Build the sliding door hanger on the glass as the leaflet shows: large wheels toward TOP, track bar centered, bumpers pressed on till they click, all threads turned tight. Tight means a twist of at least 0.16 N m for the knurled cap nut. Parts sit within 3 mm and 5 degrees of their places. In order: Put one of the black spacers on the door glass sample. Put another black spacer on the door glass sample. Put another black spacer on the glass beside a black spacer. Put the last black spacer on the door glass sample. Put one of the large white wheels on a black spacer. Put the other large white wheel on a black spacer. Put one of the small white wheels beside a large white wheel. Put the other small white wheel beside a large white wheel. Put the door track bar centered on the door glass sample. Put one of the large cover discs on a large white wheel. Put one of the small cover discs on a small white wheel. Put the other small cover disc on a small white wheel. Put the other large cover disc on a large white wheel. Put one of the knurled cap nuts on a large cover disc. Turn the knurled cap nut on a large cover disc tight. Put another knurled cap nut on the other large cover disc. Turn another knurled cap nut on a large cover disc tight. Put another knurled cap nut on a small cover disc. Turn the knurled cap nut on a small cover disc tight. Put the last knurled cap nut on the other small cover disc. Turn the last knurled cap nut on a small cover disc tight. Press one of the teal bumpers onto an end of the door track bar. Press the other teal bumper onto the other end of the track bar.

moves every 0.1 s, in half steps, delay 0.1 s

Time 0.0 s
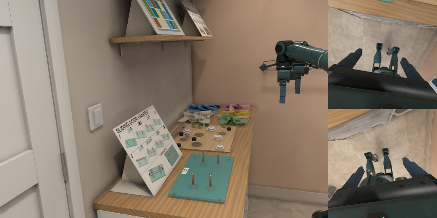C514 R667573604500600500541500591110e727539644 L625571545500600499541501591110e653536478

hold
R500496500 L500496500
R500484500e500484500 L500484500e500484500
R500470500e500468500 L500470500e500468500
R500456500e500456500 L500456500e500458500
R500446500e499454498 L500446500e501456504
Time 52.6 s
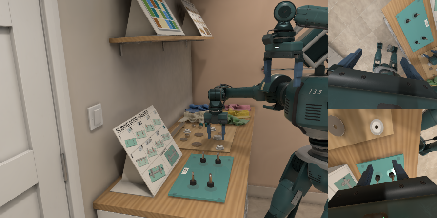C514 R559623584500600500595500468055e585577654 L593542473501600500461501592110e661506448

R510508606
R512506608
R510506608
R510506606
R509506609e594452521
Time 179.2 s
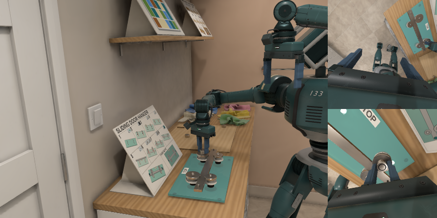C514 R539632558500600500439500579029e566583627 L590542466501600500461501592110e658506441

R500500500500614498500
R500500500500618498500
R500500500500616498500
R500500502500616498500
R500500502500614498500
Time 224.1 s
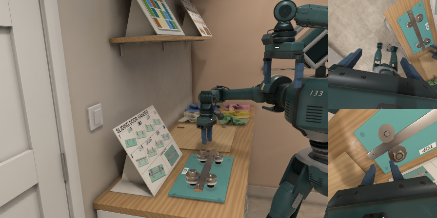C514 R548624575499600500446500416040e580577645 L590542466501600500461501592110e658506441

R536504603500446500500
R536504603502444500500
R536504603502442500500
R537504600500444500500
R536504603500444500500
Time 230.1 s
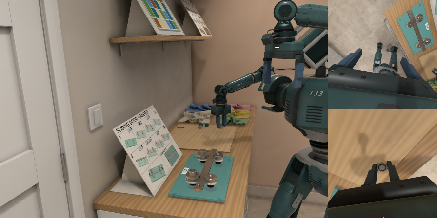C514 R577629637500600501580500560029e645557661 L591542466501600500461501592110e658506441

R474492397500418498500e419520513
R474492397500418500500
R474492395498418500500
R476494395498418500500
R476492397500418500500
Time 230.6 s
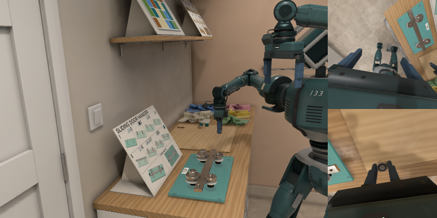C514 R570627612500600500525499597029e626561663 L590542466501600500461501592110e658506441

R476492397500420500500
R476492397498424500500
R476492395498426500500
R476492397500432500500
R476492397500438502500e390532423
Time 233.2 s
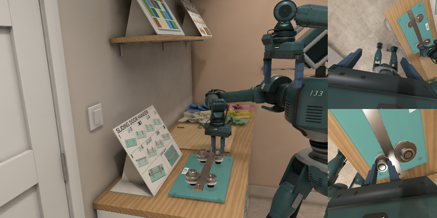C514 R555630552500600500415500553029e565582626 L591542466501600500461501592110e658506441

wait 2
R500504500500510500500
R500504500500528500500
R500504500500562498500
R500504500500592498500
R500504500500610498500
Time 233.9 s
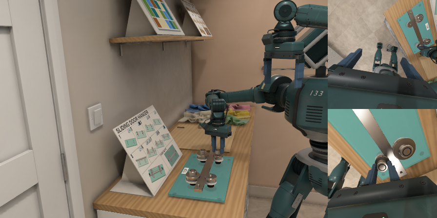C514 R556630552500600500429500570029e565583626 L591542466501600500461501592110e658506441

R498504500500614498500e500498502
R498504502500614498500
R498504502500614498500
R498504502500616498500
R498502502500614498500
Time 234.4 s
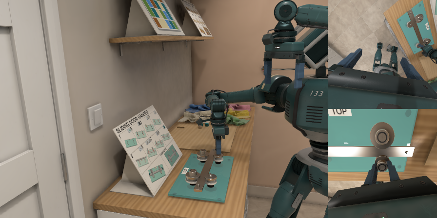C514 R556631552500600500520500598029e565583626 L591542466501600500461501592110e658506441

R498502502500614498500
R498502502500614498500
R499502504502614498500
R499502504502614498500
R499502504502614498500
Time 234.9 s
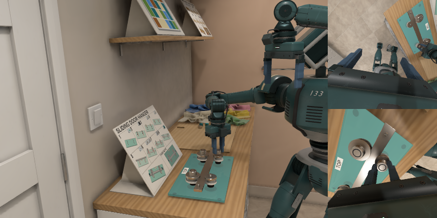C514 R555631552500600500597500525029e565585626 L591542466501600500461501592110e658506441

R501502504502614498500
R501502504502614498500e500500500
R501502504501614496500
R501502504501614496500
R501502504499614496500
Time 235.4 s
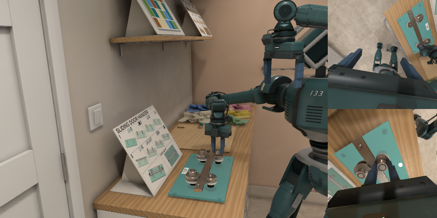C514 R555631552499600500572501431029e565586625 L590542466501600500461501592110e658506441

R503502504500614498500
R503502504500614498500
R503502504499614496500
R502502502499614496500
R502502502499614496500e500498500
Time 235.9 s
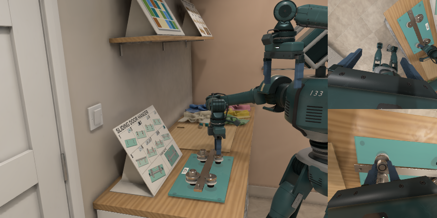C514 R555631552499600500489500401029e566588625 L590542466501600500461501592110e658506441

R502500502500614498500
R502500502500614498500
R502502502500602498510
R502500500500554498509
R500498500500496498500
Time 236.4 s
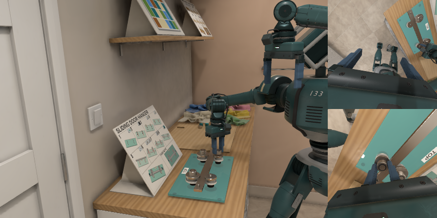C514 R555631552499600500411499455034e566589625 L590542466501600500461501592110e658506441

R498498500500440500500
R498500500500404502500
R500500500500386502500
R500500498500384500500
R500500498500386500500
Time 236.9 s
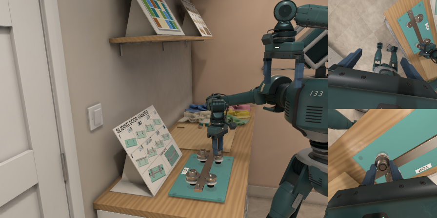C514 R555631552500600500445500416038e566588625 L590542466501600500461501592110e658506441

R500500500500386502500
R500500500500384502500
R500500500500384502500
R500500500498386500500e501490504
R500500500498386500500
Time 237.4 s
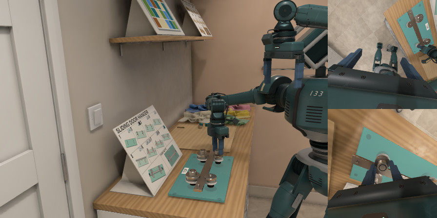C514 R555631552500600501554501416038e565587625 L590542466501600500461501592110e658506441

R500500500500384502500
R500500500500384502500
R500500500500384500500
R500500500500386500500
R500500500498384502500
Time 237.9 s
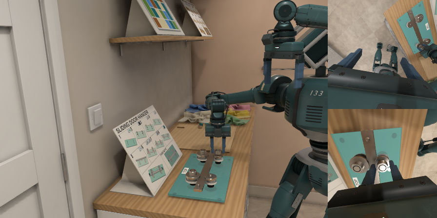C514 R555631552500600501600500504038e565585625 L590542466501600500461501592110e658506441

R500500500498384502500e499486504
R500500502500386502500
R500498500500386500500
R500500500500386500500
R500500500500384502500
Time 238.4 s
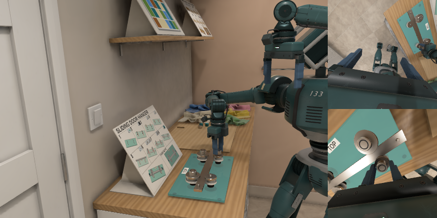C514 R555631552500600500547500588038e565583626 L590542466501600500461501592110e658507441

R500500500500384502500
R500500500500386500500
R500500500500386500500
R500500500500394502482
R500500500500444502500
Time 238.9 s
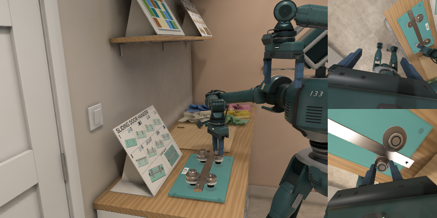C514 R555631552500600500457500590038e565583626 L590542466501600500461501592110e658507441

R500500500500504500500
R500500500500560498500
R500500500500596498500e500496500
R500500500500612498500
R498500502500616498500
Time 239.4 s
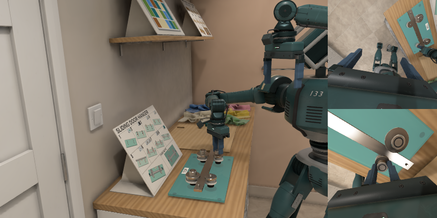C514 R555631552500600500468500595029e565583626 L590542466501600500461501592110e658506441

R498500502500616498500
R498500502500616500500
R498500502500616500500
R498500502500616498500
R498500502502616498500
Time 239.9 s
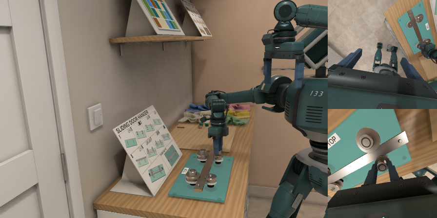C514 R555631552500600500574500567029e565585626 L590542466501600500461501592110e658506441

R498500502502614498500
R500500502502616500500
R500500502502616500500e500500500
R500500502502616498500
R500500502500616498500
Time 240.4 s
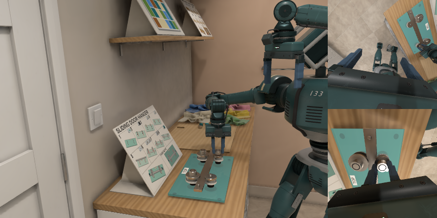C514 R555631552499600500598501481029e565586625 L590542466501600500461501592110e658506441

R500498502500616498500
R500498502500614498500
R500498502500616498500
R500498502499616496500
R500498502499614496500
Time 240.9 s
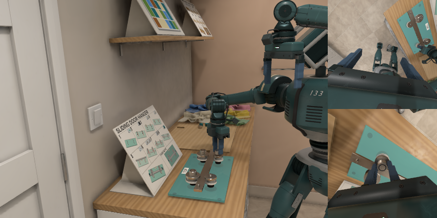C514 R555631552499600500522501402029e566587625 L590542466501600500461501592110e658506441

R500498502500616498500e500500502
R500498502500616498500
R500498502500616498500
R500498502500616498500
R500498502502608500500
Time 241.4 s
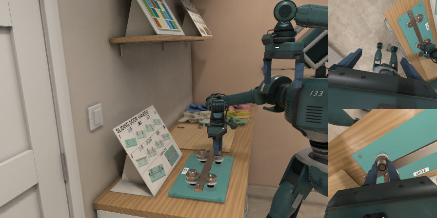C514 R555631552500600500435500424029e566588625 L590542466501600500461501592110e658506441

R500498502502568500500
R500498502500526500500
hold
hold
R500500502500486500510
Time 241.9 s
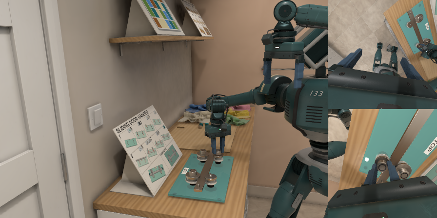C514 R555631552499600500406499466029e566589625 L590542466501600500461501592110e658506441

R500500502500468500509
R500500500500434500500
R500500498500404500500
R500500500500388500500
R500500500500384502500e498488502
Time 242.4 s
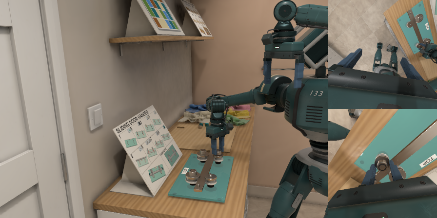C514 R555631552500600500429500430038e566589625 L590542466501600500461501592110e658506441

R500500500500386502500
R500500500500384502500
R500502500500384500500
R500500500498384500500
R500498500498384502500
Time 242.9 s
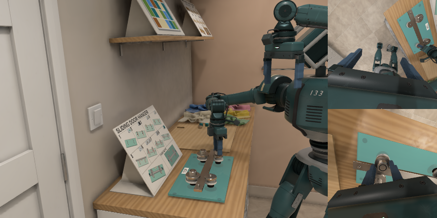C514 R555631552500600501525501403038e565587625 L590542466501600500461501592110e658506441

R500498500500384502500
R500500500500386502500
R500502500500386500500
R500500500500384500500e498490502
R500500500500384500500
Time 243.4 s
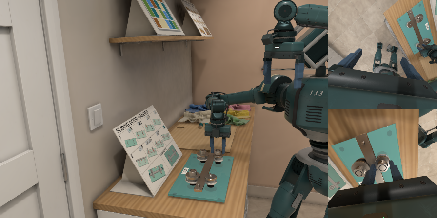C514 R555631552500600500596500472038e565586625 L590542466501600500461501592110e658506441

R500500500498386502500
R500500500498386502500
R500500500500384502500
R500500500500384500500
R500500500500386500500
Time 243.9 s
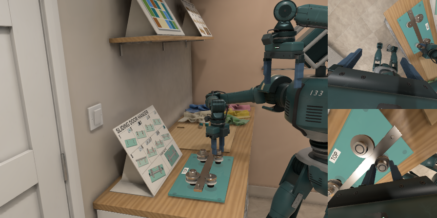C514 R555631552500600500564500576038e565584626 L590542466501600500461501592110e658506441

R500500500500386502500
R500500500500384502500e498490500
R500500500500384500500
R500500500500386500500
R500500500500396500482
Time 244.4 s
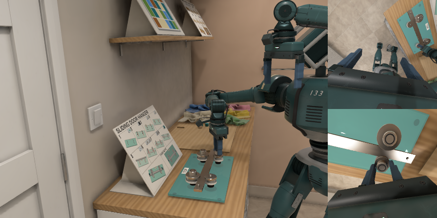C514 R555631552500600500476500597038e565583626 L590542466501600500461501592110e658506441

hold
R500500500500504500500
R500500502500560500500
R500500502500596500500
R500500502500612500500
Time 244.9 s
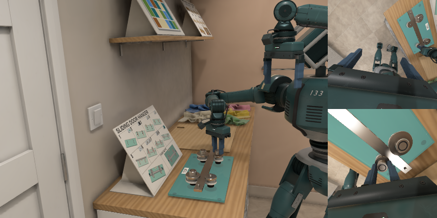C514 R555631552500600500451500587029e565583626 L590542466501600500461501592110e658506441

R500500502500618498500e500496500
R500500502500616498500
R500500502500618498500
R500500502502618498500
R500500502502616498500
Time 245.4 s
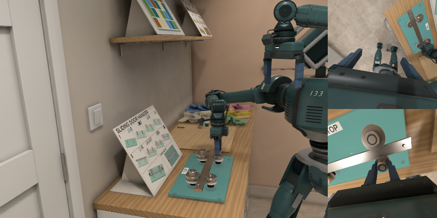C514 R555631552500600500549500587029e565583626 L590542466501600500461501592110e658506441

R500500502500616498500
R500498502500616498500
R500498502502616498500
R500498502502618498500
R500498502502616498500
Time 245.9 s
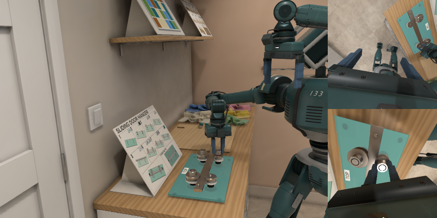C514 R555631552500600500600500502029e565585626 L590542466501600500461501592110e658506441

R500498502500616498500
R500498502500616498500
R500498502500616498500e500498500
R500498502500614498500
R500498502500616498500
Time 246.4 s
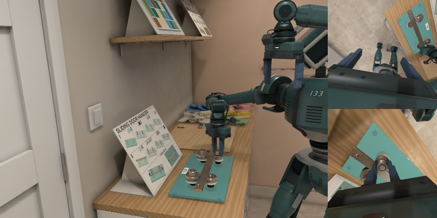C514 R555631552499600500542501409029e565586625 L590542466501600500461501592110e658506441

R500498502499616496500
R500498502499616496500
R500498502500616498500
R500498502500616500500
R500498502500616498500
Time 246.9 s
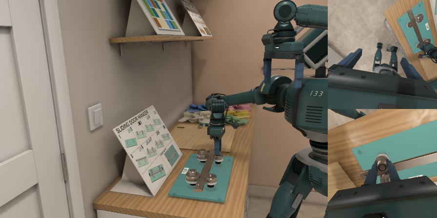C514 R555631552500600500452500412029e566588625 L590542466501600500461501592110e658506441

R500498502500606498510
R500498502500556500509
R500500500500496500500
R500502498500440500500
R500502500500404500500e498488500
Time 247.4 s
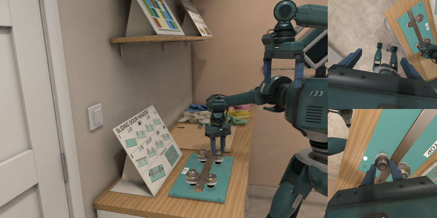C514 R555631552500600500410500457038e566589625 L590542466501600500461501592110e658506441

R500500500500388502500
R500500500500386502500
R500500500500384502500
R500500500500384500500
R500500500500384500500
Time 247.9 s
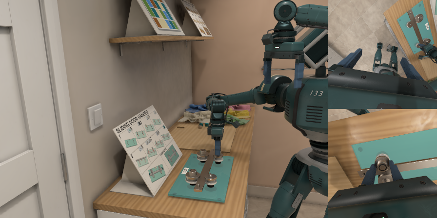C514 R555631552500600500483500401038e566587625 L590542466501600500461501592110e658506441

R500500500500384502500
R500500500498384502500
R500500500498384500500
R500500500500384500500e498488502
R500500500500384502500
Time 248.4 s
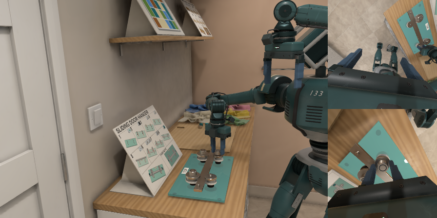C514 R555631552500600500583500445038e565586625 L590542466501600500461501592110e658506441

R500500500500386502500
R500500500500386502500
R500500500500386500500
R500500500500384500500
R500500500498386500500
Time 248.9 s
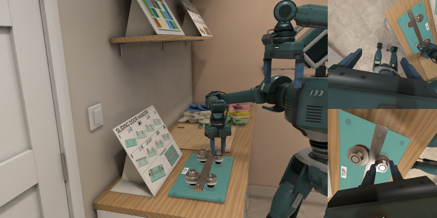C514 R555631552500600501590500544038e565585625 L590542466501600500461501592110e658506441

R500500500498384502500
R500500500500384502500
R500500500500384502500
R500500500500386500500e498490500
R500500500500386500500
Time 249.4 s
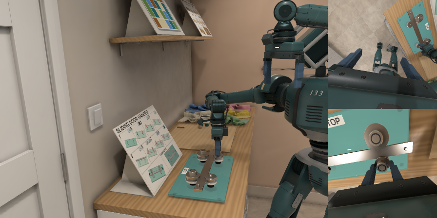C514 R555631552500600500518500598038e565584626 L590542466501600500461501592110e658506441

R500498500500384502500
R500500500500392502500
R500500500500432500500
R500500500500472500500
hold
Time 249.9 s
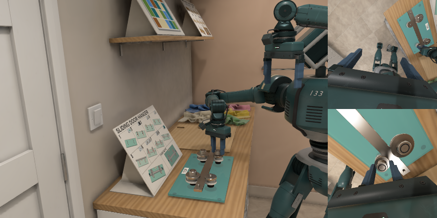C514 R555631552500600500433500574038e565583626 L590542466501600500461501592110e658506441

hold
R500500500500514500482
R500500500500534500500
R500500500500566498500
R498500500500596498500
